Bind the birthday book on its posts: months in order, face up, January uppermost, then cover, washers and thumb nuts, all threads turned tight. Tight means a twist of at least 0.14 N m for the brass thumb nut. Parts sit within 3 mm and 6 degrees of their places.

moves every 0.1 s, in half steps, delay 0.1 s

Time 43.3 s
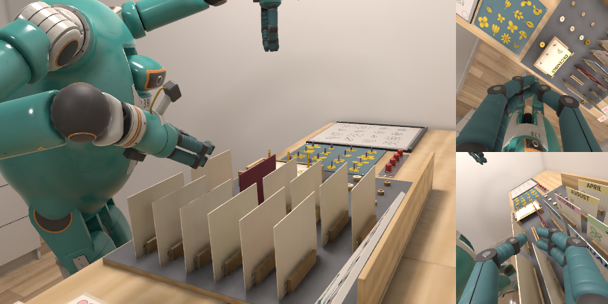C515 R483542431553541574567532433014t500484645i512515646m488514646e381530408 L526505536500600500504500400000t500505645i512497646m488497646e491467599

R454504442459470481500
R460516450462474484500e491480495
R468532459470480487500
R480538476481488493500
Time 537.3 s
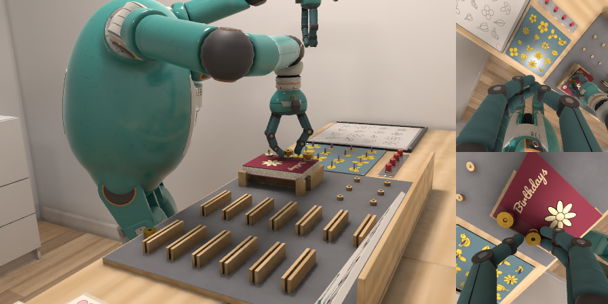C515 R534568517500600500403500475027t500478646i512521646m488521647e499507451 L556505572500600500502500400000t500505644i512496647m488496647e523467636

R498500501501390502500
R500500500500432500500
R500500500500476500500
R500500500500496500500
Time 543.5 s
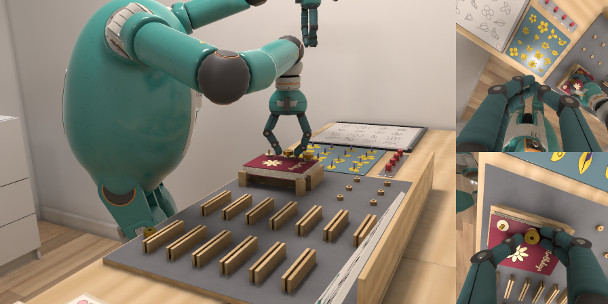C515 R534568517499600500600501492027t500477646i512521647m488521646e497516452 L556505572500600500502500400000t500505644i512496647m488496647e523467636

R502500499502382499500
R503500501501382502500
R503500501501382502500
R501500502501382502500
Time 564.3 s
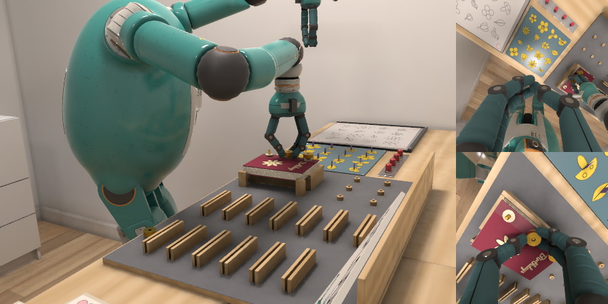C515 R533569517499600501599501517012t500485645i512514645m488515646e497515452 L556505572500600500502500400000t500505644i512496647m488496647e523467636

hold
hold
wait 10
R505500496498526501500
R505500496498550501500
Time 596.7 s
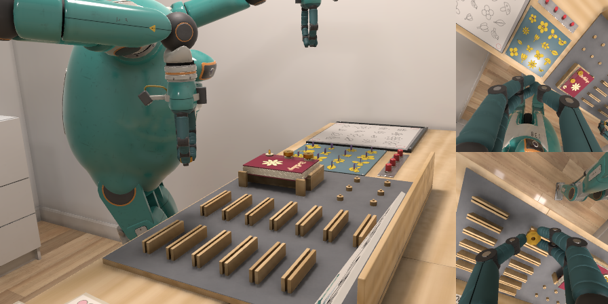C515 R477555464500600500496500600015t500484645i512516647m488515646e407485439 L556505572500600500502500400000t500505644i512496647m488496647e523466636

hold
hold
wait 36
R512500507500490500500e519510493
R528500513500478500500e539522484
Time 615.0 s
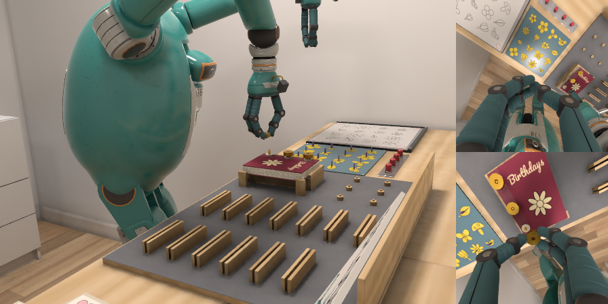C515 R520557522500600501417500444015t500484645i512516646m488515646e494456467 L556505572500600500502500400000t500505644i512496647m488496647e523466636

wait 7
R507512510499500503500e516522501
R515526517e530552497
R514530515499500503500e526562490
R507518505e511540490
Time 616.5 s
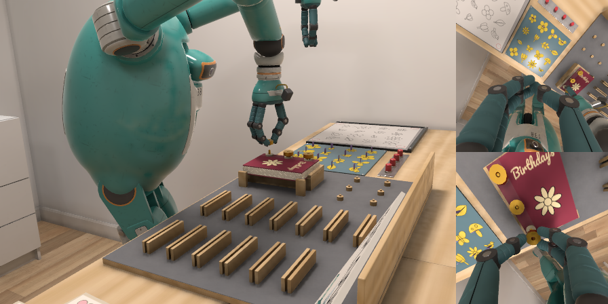C515 R523562525498600500417498444015t500484645i512516646m488515646e499466466 L556505572500600500502500400000t500505644i512496647m488496647e523466636

hold
hold
R500498500
R500496500e499502494 L502508499e509514500
Re502508490 L504522500499500503500e517528503
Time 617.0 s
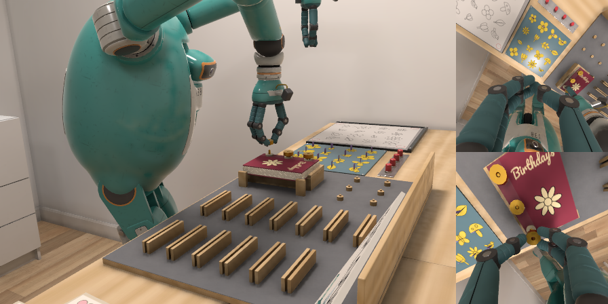C515 R523562525498600500417498444015t500484645i512516646m488515646e499466465 L556505572500600500502500400000t500505644i512496647m488496647e523466636

R500498500e506518484 L503534501e526538508
R503494501501500497500e504522480 L502530499501500502500e528538509
R500498500e506530480 L500532500e530546508
Re503536479 L498528501e527546509
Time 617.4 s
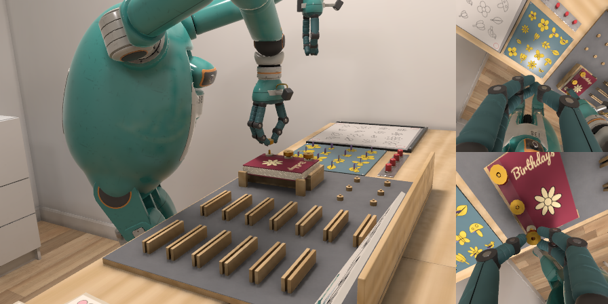C515 R523562525498600500417499444015t500484645i512516646m488515646e500469463 L557512572498600500502500400000t500505644i512496647m488496647e528474637

R503496501500500500500e502536481 L497524499499500498500e521542508
Re502534486 L496526500499500498500e518542505
R500500500e502528490 L497520499e514534502
R500502500e501522493 L497514499e511524499
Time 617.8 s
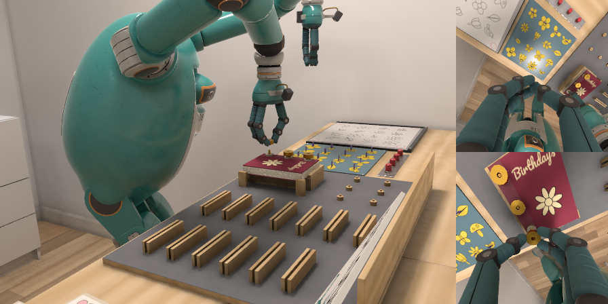C515 R523562525498600500417499444015t500484645i512516646m488515646e500477458 L557519572499600500502500400000t500505644i512496647m488496647e533484639

Re503516496 L498506501502500499500e507516501
L498496501501500497500
L500498500
hold
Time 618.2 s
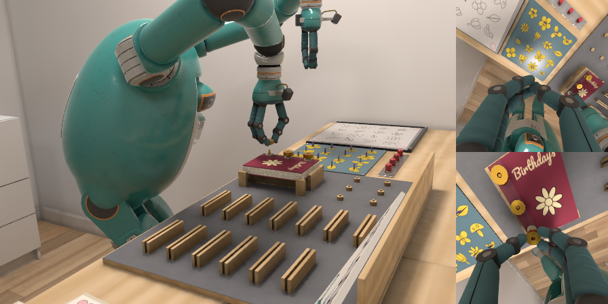C515 R523562525498600500417499444015t500484645i512516646m488515646e500481457 L556520572500600500502500400000t500505644i512496647m488496647e535488639

hold
hold
hold
hold
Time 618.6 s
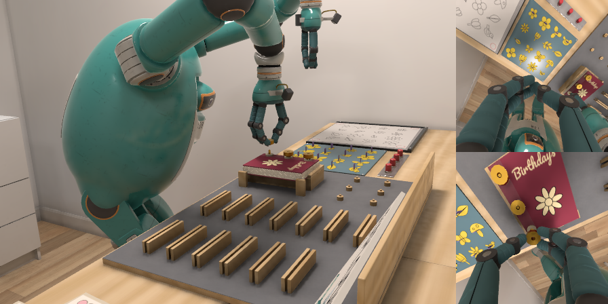C515 R523562525498600500417499444015t500484645i512516646m488515646e500481457 L556520572500600500502500400000t500505644i512496647m488496647e535487639

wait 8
Ri500492497m500495499
hold
hold
hold
hold
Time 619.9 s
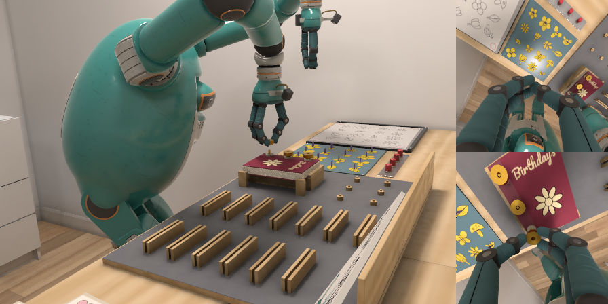C515 R523562525498600500417499444015t500484645i512516646m488515646e500481457 L556520572500600500502500400000t500505644i512496647m488496647e535488638

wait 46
Ri500493498m500494498
hold
hold
hold
hold
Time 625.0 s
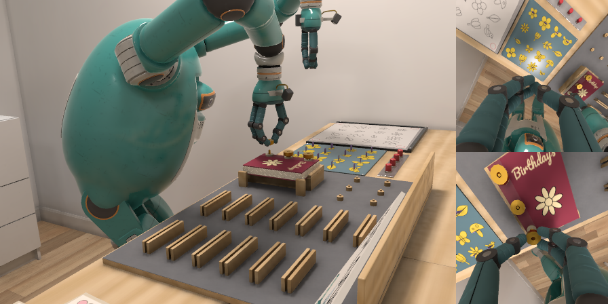C515 R523562525498600500417499444015t500484645i512516647m488515646e501481457 L556520572500600500502500400000t500505644i512496647m488497647e535488638

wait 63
R501508502497500499500
R500516504495500498500
R499518503 L500500500
R500516500
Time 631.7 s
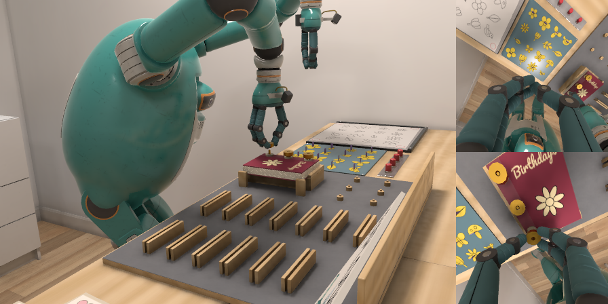C515 R523565525499600498417498444015t500484645i512516647m488515646e502481459 L556520572500600500502500400000t500505644i512496647m488496647e535488638

R500514500t500507497m500493497
R500512500
hold
R500502500
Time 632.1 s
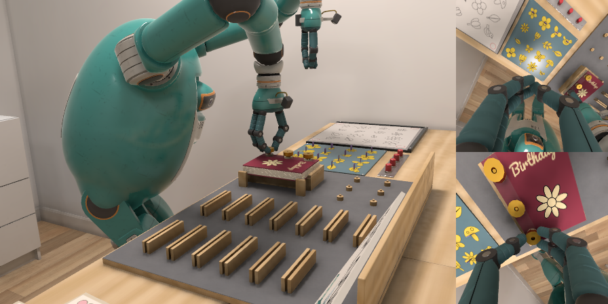C515 R523568525499600498417498444015t500483645i512516646m488515646e503482460 L556520572500600500502500400000t500505644i512496647m488496647e535488638

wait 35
Rt500507498i500492497m500495498
hold
hold
hold
hold
hold
hold
hold
hold
hold
hold
hold
hold
hold
hold
hold
hold
hold
hold
hold
hold
hold
hold
hold
hold
hold
hold
hold
hold
hold
hold
hold
hold
R500500500500548500500t500509497i500491497m500494498
R502500499500598500500t500512496i500490496m500492498
R502500499499616498500e499502498
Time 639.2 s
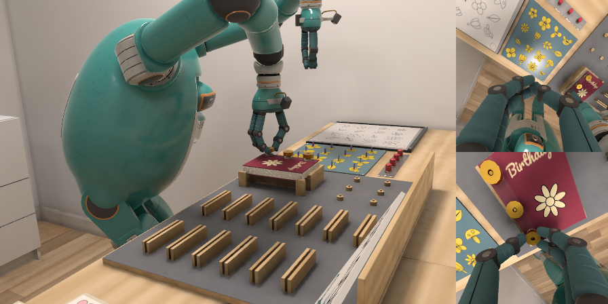C515 R523568525499600498410498456015t500483645i512515646m488515646e503481460 L556520572500600500502500400000t500505644i512496647m488496647e535488638

R502500499497616499500i500489496m500491497
R500502500500616500500
R500500500500616500500
R499500498500616500500e494498496
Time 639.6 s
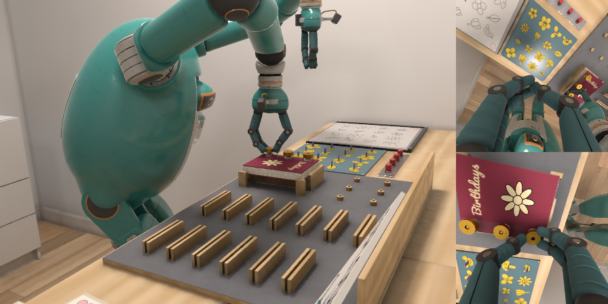C515 R523568525498600499409498541014t500484645i512515646m488514646e503481459 L556520572500600500502500400000t500505644i512496647m488496647e535487638

R499502498499618498500
R499500498499616498500
R500500500500616500500e494496496
R500502500500618500500
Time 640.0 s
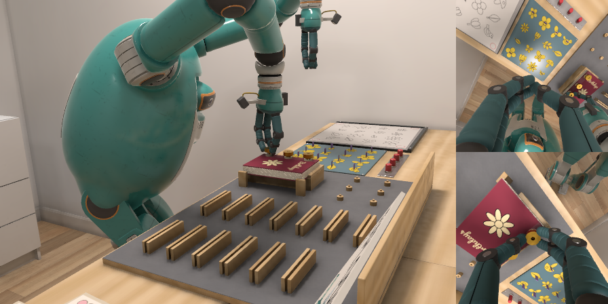C515 R523568524498600501474498597014t500484646i512515646m488514646e501479459 L556520572500600500502500400000t500505644i512496647m488496647e535488638

R500500500499616498500e496498497
R500500500499618498500
R500502500500618500500
R500500500500616500500e499496503
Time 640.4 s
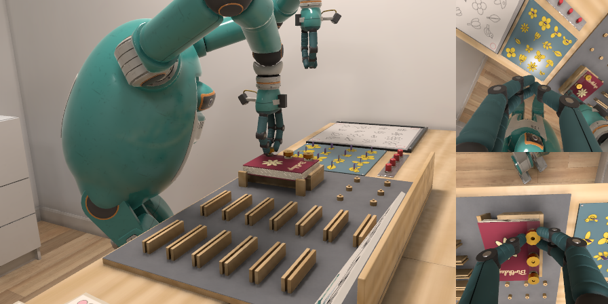C515 R523568524500600503567498574014t500483646i512515646m488514646e500478459 L556520572500600500502500400000t500505644i512496647m488496647e535488638

R500500500499618498500
R500502500499616498500e503496505
R500500500500616500500
R500500500500618500500e503496505
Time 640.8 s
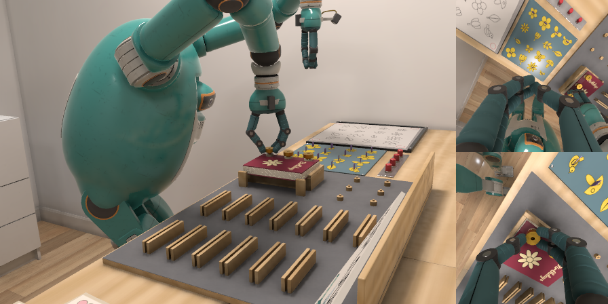C515 R522568525502600502600498506014t500483646i512515646m488514646e500477459 L556520572500600500502500400000t500505644i512496647m488496647e535487638

R501502502499618498500
R501500502497616499500
R500500500500618500500e505496511
R500502500499616498500
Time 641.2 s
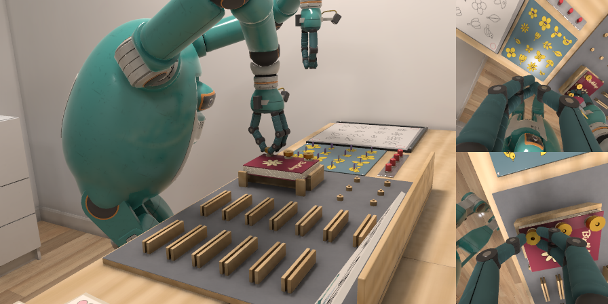C515 R522568525502600499568498427014t500483646i512515646m488514646e501475461 L556520572500600500502500400000t500505644i512496647m488496647e535488638

R500500500499608498500
R500500500500568500500
R500502500500524500500t500509496i500493497m500494498
R500500500500500500500t500503499i500497499m500498499
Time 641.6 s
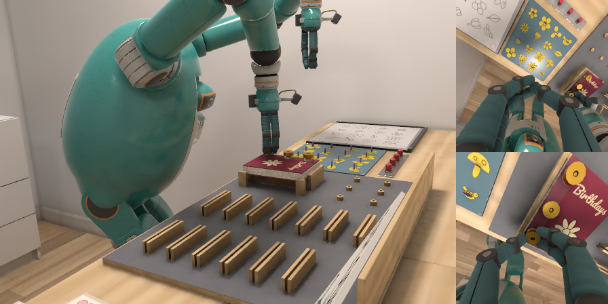C515 R523568525501600498502498400014t500483646i512515646m488514646e502474463 L556520572500600500502500400000t500505644i512496647m488496647e535487638

R500500500500484500500t500499500i500501500m500501500e501508497
R500500500501448502500t500498500i500502500m500502500
R499500498501412502500t500497500i500503500m500503500
R500500500501392502500t500496500i500504500m500504500e498508492
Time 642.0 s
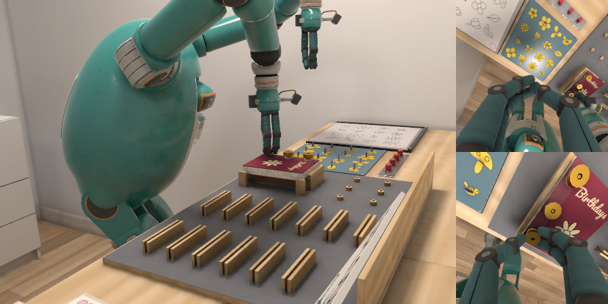C515 R522568525501600499519499402018t500482646i512517646m488516646e502475462 L556521572500600500502500400000t500505644i512496647m488496647e535488638

R502502499502384504500t500496500m500505500
R502502499502384504500
R500500500499382503500e501508493
R499500498499382503500t500500499i500501500
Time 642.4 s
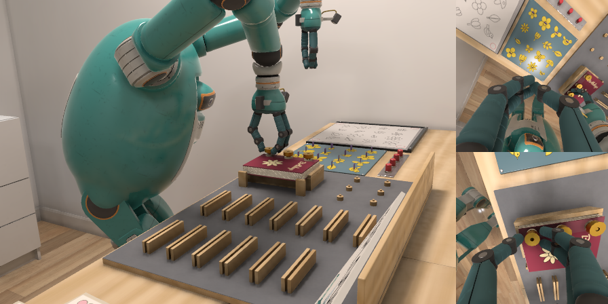C515 R523568525500600500586500449026t500477646i512520646m488520646e502476461 L556520572500600500502500400000t500505644i512496647m488496647e535487638

R499500498501382502500
R500500500501382502500e500506496
R500500500501382502500
R502500499501382502500
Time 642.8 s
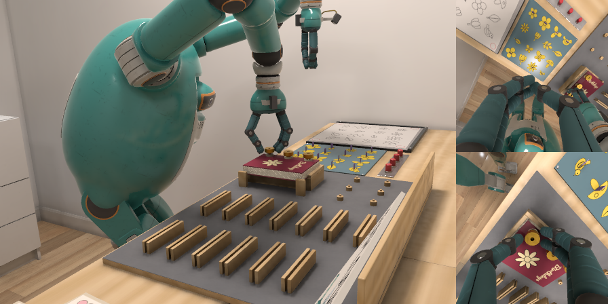C515 R522568525500600500594500535027t500477645i512521647m488521646e502478460 L556520572500600500502500400000t500505644i512496647m488496647e535488638

R502500499500382500500e500506496
R500500500500382500500
R500500500501382502500
R503500501501384502500e500504496
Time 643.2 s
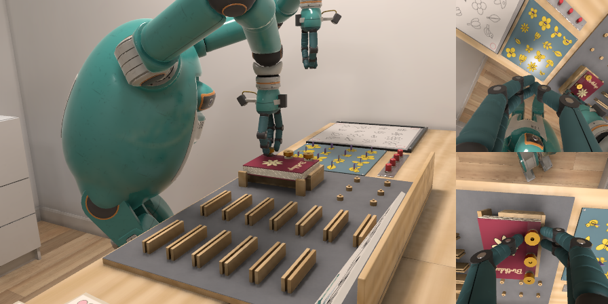C515 R523568524500600500520500598027t500477645i512521647m488521646e502479460 L556520572500600500502500400000t500505644i512496647m488496647e535488638

R503500501501382502500
R500500500501382502500e500506496
R500500500500382500500
R500500500500382500500
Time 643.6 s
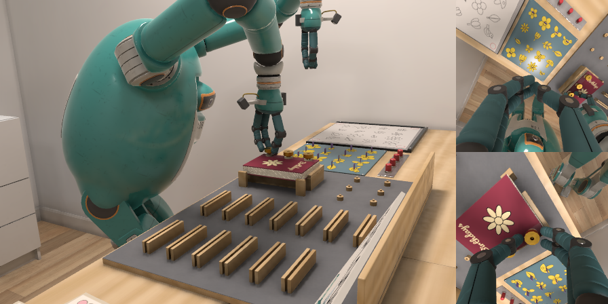C515 R523568525499600500436500577027t500477645i512521647m488521646e502480459 L556520572500600500502500400000t500505644i512496647m488496647e535488638

R500500500501382502500e499506494
R500500500501382502500
R500500500501382502500
R501500502501382502500
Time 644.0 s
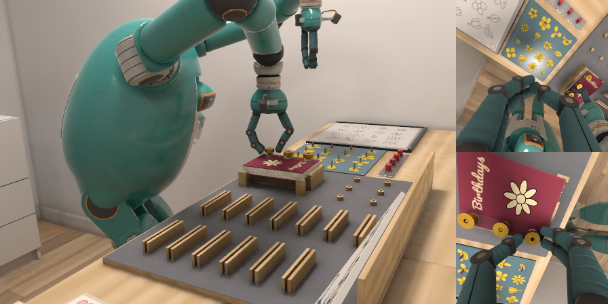C515 R523568524500600500400500510027t500477645i512521647m488521646e502481459 L556520572500600500502500400000t500505644i512496647m488497647e535487638

R501500502501382502500
R500500500500382500500
R498500501502390499500
R498500501501432502500
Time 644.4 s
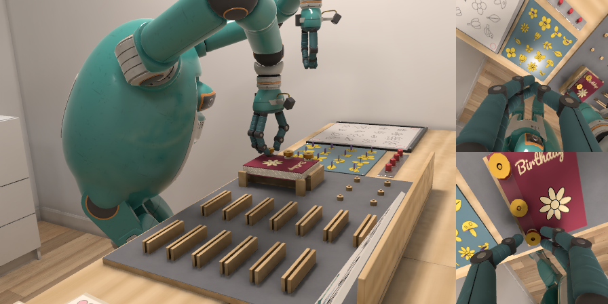C515 R523568525500600500430499428027t500477645i512521647m488521646e502480459 L556520572500600500502500400000t500505644i512496647m488496647e535488638

hold
R500500500500496500500
hold
hold
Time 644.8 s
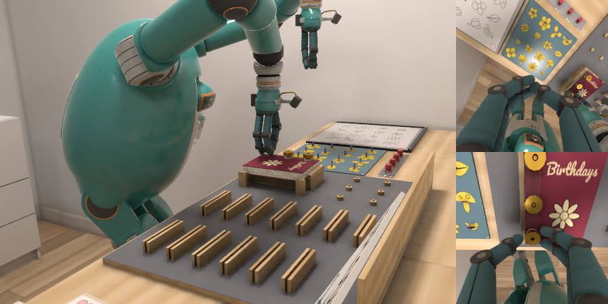C515 R523568525500600500455500411027t500477645i512521647m488521646e502480459 L556520572500600500502500400000t500505644i512496647m488496647e535488638

hold
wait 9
R502500499500496500500t500504500i500495500m500496500
R502500499500492500500
R502500499500498500500i500495500m500496500
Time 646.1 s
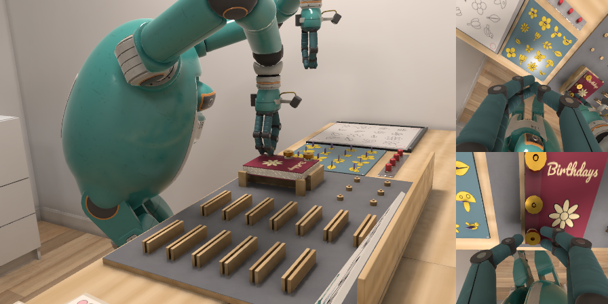C515 R523568525500600500456500410026t500478645i512521647m488521646e502480459 L556520572500600500502500400000t500505644i512496647m488496647e535488638

R500500500500508500500t500504500i500495500m500496500
R500500500500512500500i500495500m500495500
R500500500500518500500t500499500i500495500m500501500
R500500500500550500500t500502499i500498499m500498499
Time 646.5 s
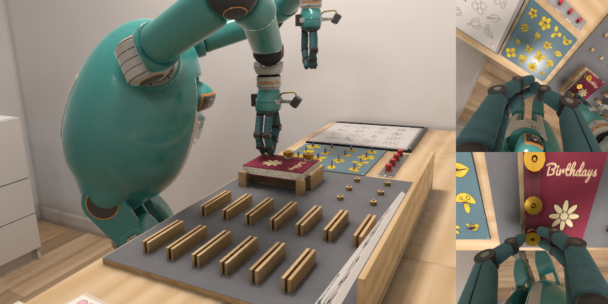C515 R523568525499600500453500412018t500482645i512515647m488517647e502480459 L556520572500600500502500400000t500505644i512496647m488496647e535488638

R500502500499588498500t500507498i500496498m500494498e500498500
R500502500499608498500t500510497i500495498m500493498
R500500500499614498500e501500502
R500500500500618500500i500495498m500493498
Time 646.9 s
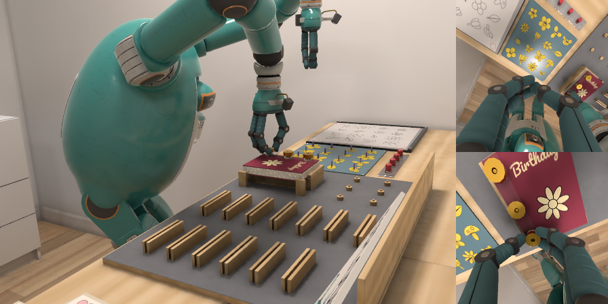C515 R523568524500600500408500461015t500483645i512513646m488516646e502479459 L556520572500600500502500400000t500505644i512496647m488497647e535487638

R500500500500618500500t500508497i500494498
R500500500499620498500t500510496i500493497m500491497
R501500502499620498500e501498502
R501500502499618498500i500492497
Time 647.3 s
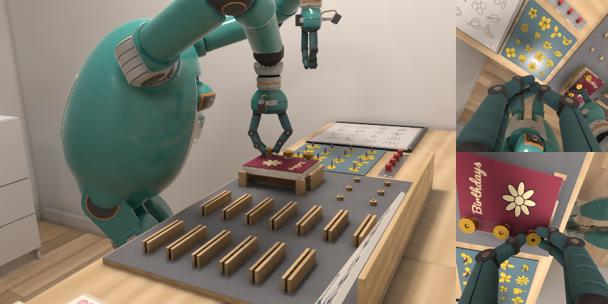C515 R523568524500600500412500548014t500483645i512513646m488516646e502478460 L556520572500600500502500400000t500505644i512496647m488496647e535487638

R501500502499618498500t500511496m500491497
R503500501499618498500e500494504
R503500501499618498500i500492497
R503500501499618498500e500498500
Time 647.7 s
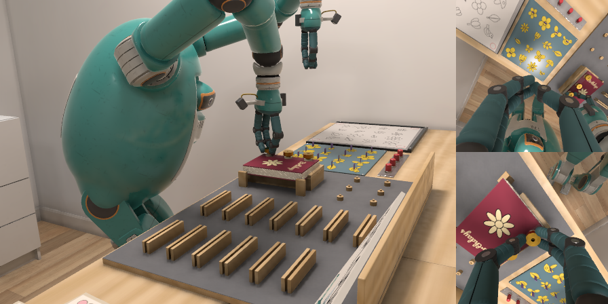C515 R523568524500600500472500596014t500483645i512513646m488516646e502477460 L556520572500600500502500400000t500505644i512496647m488496647e535487638

R503500501499618498500
R503500501499618498500
R504500500499618498500
R504500498499618498500e499496503
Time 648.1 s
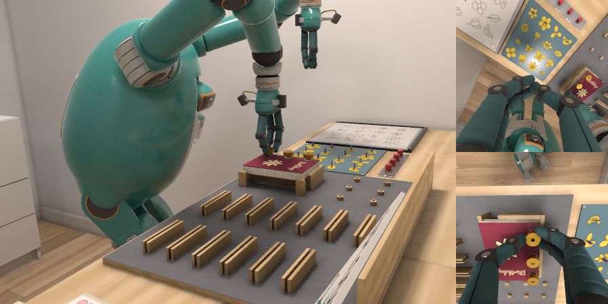C515 R522568525500600500557501582014t500483645i512513646m488516646e502476461 L556520572500600500502500400000t500505644i512496647m488496647e535487638

R504500498499618498500
R504500498499618498500
R504500498499618498500e499494503
R504500498499618498500
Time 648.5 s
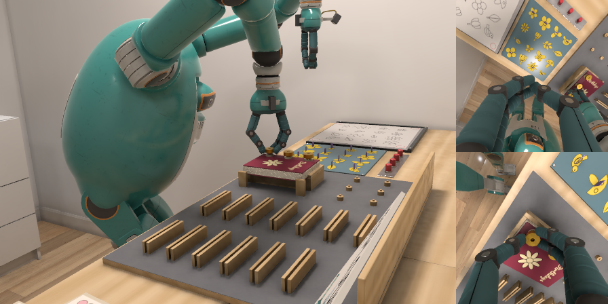C515 R522568525500600500600500507014t500483645i512513646m488515646e502474463 L556520572500600500502500400000t500505644i512496647m488497647e535488638

R504500498499618498500e499494503
R502500499499620498500
R502500499500620500500
R501500497500618500500e497492504
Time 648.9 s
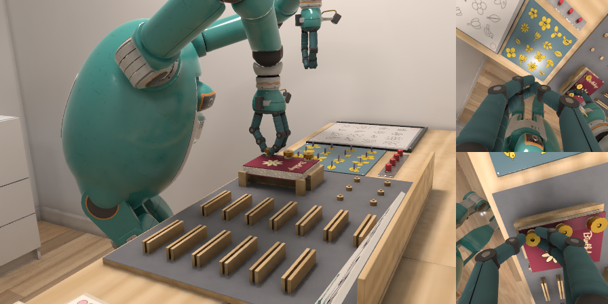C515 R523568525500600500567500426014t500483645i512512646m488515646e502473463 L556520572500600500502500400000t500505644i512496647m488496647e535488638

R501500497497610499500
R500500500497570499500e502496504
R500500500t500509496i500495498m500494498
R500500500500498500500t500503499i500498499m500498499
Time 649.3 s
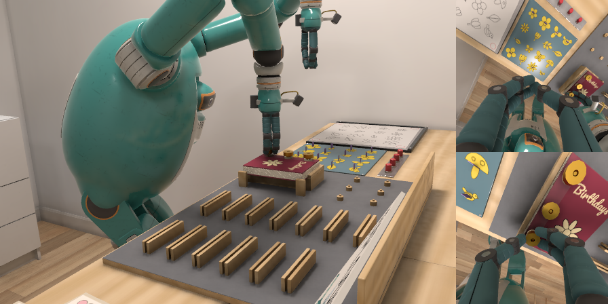C515 R523568525500600500500500400014t500483645i512513646m488515646e502471465 L556520572500600500502500400000t500505644i512496647m488497647e535488638

R500500500500484500500t500499500i500501500m500501500
R500500500500448500500t500498500i500502500m500502500
R499500498501412502500t500496500i500503500m500503500
R499500498501392502500t500496500i500503500m500504500e499512489
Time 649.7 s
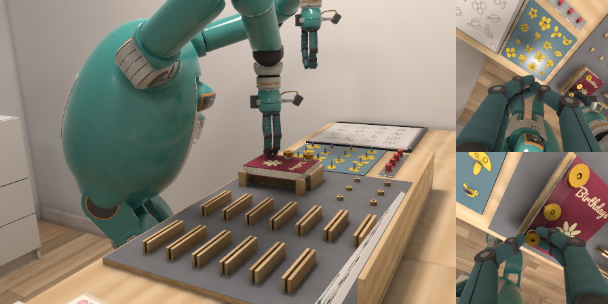C515 R523568525500600500517500401018t500481645i512515646m488517647e502471464 L556520572500600500502500400000t500505644i512496647m488496647e535488638

R500500500501386502500t500497500m500503500
R500500500501384502500i500502500
R500498500503382501500i500504500
R500500500503382501500e499512489
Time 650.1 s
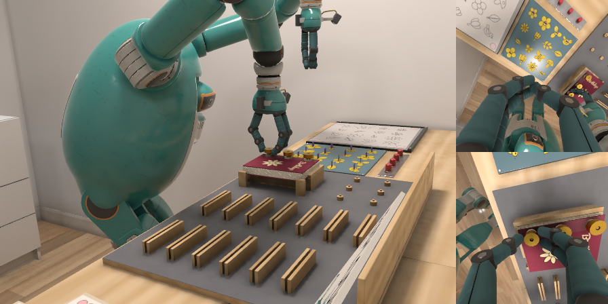C515 R523568525499600500585500447025t500477645i512517646m488521647e502473463 L556520572500600500502500400000t500505644i512496647m488496647e535488638

R500500500500382500500
R499500498500382500500i500502500
R499500498501382502500e499510494
R500500500501384502500
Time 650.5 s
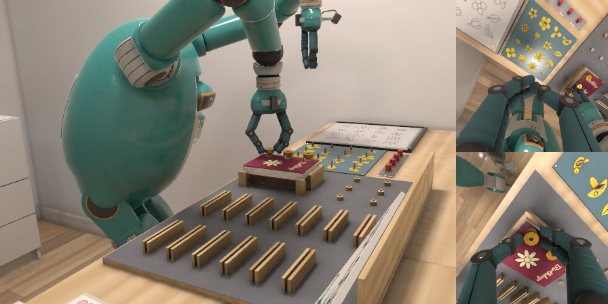C515 R523568524500600500590500544027t500477645i512521646m488521647e501475461 L556520572500600500502500400000t500505644i512496647m488496647e535487638

R500500500501382502500
R500500500500382500500m500501500e500506496
R502500499500382500500
R502500499501382502500
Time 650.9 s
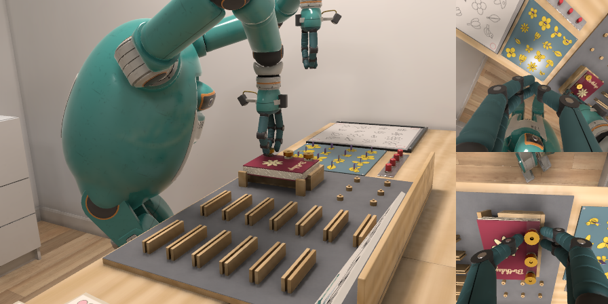C515 R523568524500600500534500594027t500477645i512522646m488521647e502476461 L556520572500600500502500400000t500505644i512496647m488496647e535488638

R501500502501382502500e503510496
R501500502501382502500
R500500500501382502500
R500500500500384500500
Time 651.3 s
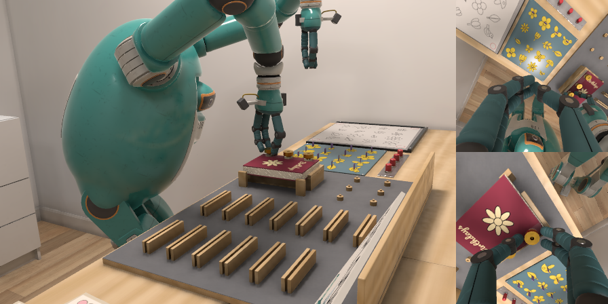C515 R523568524499600500438500579027t500477645i512522646m488522647e502478460 L556520572500600500502500400000t500505644i512496647m488496647e535488638

R500500500500384500500e502506499
R501500502501382502500
R501500502501382502500
R500500500503382501500e498506496
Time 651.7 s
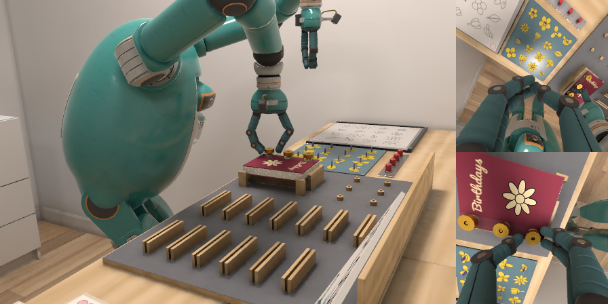C515 R523568525499600500401499513027t500477645i512522646m488522647e502479460 L556520572500600500502500400000t500505644i512496647m488496647e535487638

R500500500501382502500
R500500500500384500500e502512495
R501500502502392499500
R500500500501432502500
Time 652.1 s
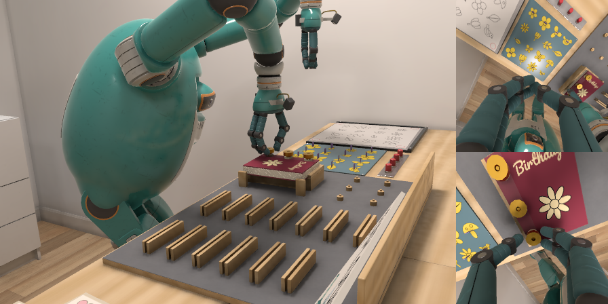C515 R523568525500600500428500431028t500477645i512522646m488522647e502480459 L556520572500600500502500400000t500505644i512496647m488496647e535488638

R500500500500476500500
hold
hold
hold
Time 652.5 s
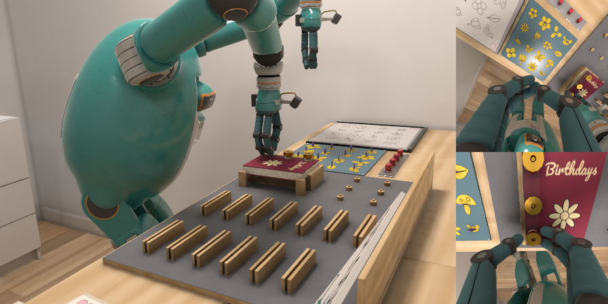C515 R523568525500600500452500412028t500477645i512522646m488522647e502481459 L556520572500600500502500400000t500505644i512496647m488496647e535488638

hold
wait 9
R497500499500496500500t500501500i500499500m500498500
R497500499500492500500t500505500i500496500m500495500
R499500498500498500500
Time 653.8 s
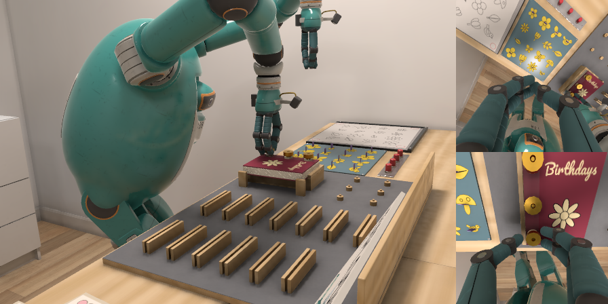C515 R523568525500600500453500412027t500477645i512521646m488522647e502481459 L556520572500600500502500400000t500505644i512496647m488496647e535488638

R499500498500506500500t500504500i500496500m500495500
R500500500500510500500t500499500i500496500m500495500
R500502500500518500500t500499500i500496500m500495500
R500502500500552500500i500496500m500500499
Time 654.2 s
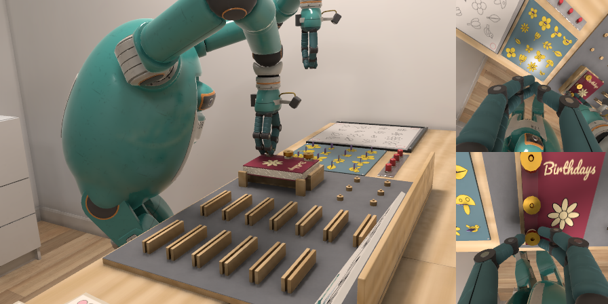C515 R523568525500600500451500413019t500481646i512517646m488517647e502480459 L556520572500600500502500400000t500505644i512496647m488497647e535488638

R500500500500588500500i500496500
R500500500500608500500t500501500i500499500m500498499e499496503
R500500500499616498500t500506498i500497499m500494499
R500500500499618498500t500511496i500494497m500489497e501500502
